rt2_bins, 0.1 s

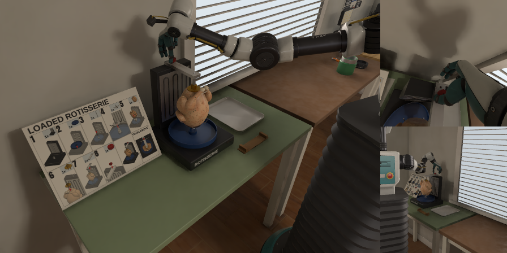R 521 -651 1179, 0 1 -100, 4 -100 -1, 54, tips 16 9 124, 24 77 125, 6 77 125, -10 41 66, -21 39 60. Base. Camera 872 342 1609, -34 -73 -60, -91 41 1

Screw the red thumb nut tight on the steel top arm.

0 126 125 128 128 129 130 154 128 129 128 128 128 128 128 128 128 128 128 128 128 128 128 128 128 128
